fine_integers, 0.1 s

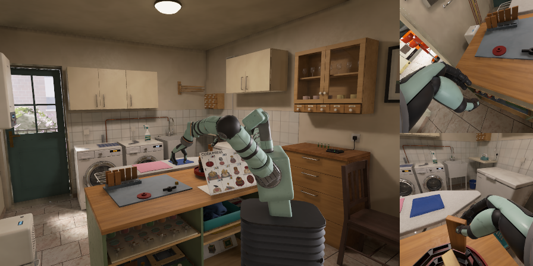R 465 -745 1101, 69 -3 -73, -4 -100 1, 7, tips 13 30 105, 18 49 105, 4 50 105. L 497 122 1169, -7 -27 -96, -98 -15 12, 30, tips 12 -18 104, 18 -60 105, 3 -61 105. Base. Camera 142 1303 1474, 20 -97 -12, -98 -20 -1
46547,-74450,110094,28977,-580,11543,732,1270,2964,10495,1758,4905,10549,407,5006,10510,49746,12155,116924,21956,-18652,1750,2970,1219,-1827,10409,1783,-6026,10530,334,-6088,10513,0,0,0

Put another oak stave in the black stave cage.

46527,-74418,109475,28981,-580,11536,0,1506,4337,10061,1725,4018,10273,414,4591,10338,49779,12162,116909,21960,-18655,1746,2978,1231,-1890,10408,1779,-5988,10526,337,-6092,10509,-3,6,-6
